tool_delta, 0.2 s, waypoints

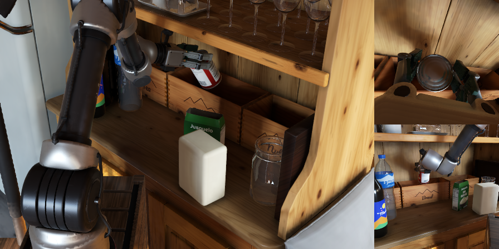R 41 622 1465, 82 28 50, 52 -1 -85, 74. Camera 868, 0 51 86, 100 0 0

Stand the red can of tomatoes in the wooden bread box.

R491496518497493501487
